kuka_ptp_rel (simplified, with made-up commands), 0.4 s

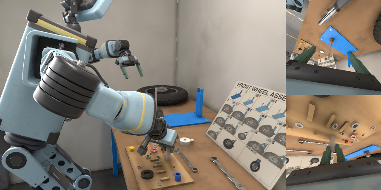R joints 102 87 -110 124 64 -25 7, 421 -338 57, 48 39 -79, -63 77 0, 17. L joints 98 68 -61 129 95 -73 -2, 433 214 257, 24 -46 -86, 88 47 0, 110. Torso joints 417. Base. Camera 134 -996 449, 27 93 -25, 96 -28 -2

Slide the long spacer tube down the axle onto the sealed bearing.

R: PTP_REL {A1 2.05, A2 0.24, A3 2.96, A4 2.60, A5 2.20, A6 -4.67, A7 0.86}
R: GRIP(13.3)
L: PTP_REL {A1 -0.02, A2 -0.01, A3 -0.01, A4 -0.06, A5 0.00, A6 0.01, A7 -0.05}
